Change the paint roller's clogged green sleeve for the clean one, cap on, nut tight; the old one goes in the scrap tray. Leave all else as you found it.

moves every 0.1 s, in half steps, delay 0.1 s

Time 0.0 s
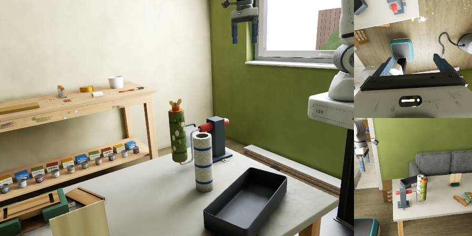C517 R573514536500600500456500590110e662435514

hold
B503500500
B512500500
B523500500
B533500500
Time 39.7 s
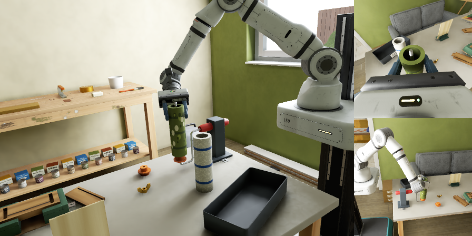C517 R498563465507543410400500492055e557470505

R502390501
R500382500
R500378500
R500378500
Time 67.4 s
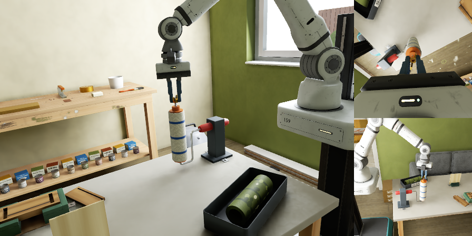C517 R498556468500600500400500493016e578450481

R500512500500544500500
R500504500500588500500
R500504500500612500500
R500504500500610500500
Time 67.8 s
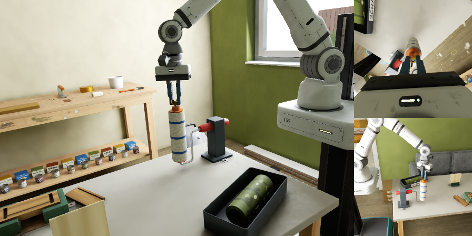C517 R498557468500600500409500541016e578451481

R500504500500574500500
hold
hold
hold
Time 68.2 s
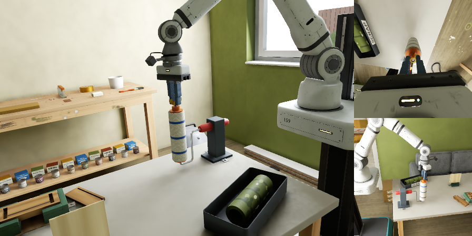C517 R498557468500600500426500568016e577451481

R503504499500500500526
hold
hold
hold
hold
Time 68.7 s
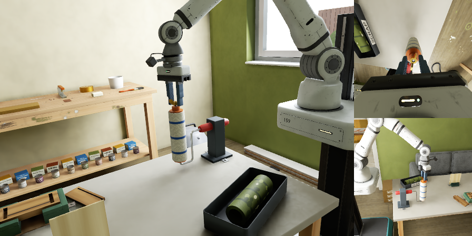C517 R498558468500600500426500568039e577451481

hold
R485498497500504500500
R462496491500512500500
R448496499500516500500
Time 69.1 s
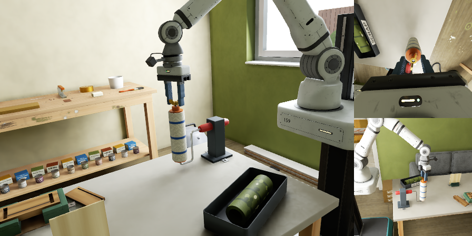C517 R496557468500600500428500569042e575452480

R448498520500516500500
R471498543500516500500
R500500553500518500500
R530500552500518500500
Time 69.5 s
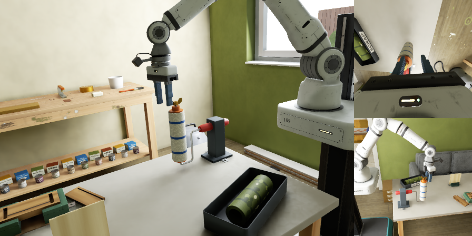C517 R488557473500600500436500577042e571455483

R549498542502518501500
R556498521502516501500
R556498489500516500500
R536500461500516500500
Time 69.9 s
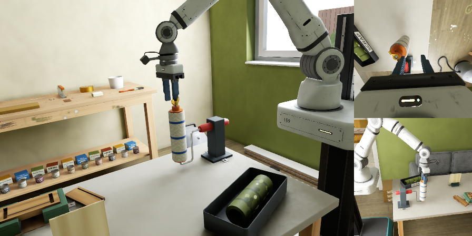C517 R498557479500600500446500584042e579450485

R508500450501516498500
R481500453501516498500
R457500464498516499500
R447500489497518501500
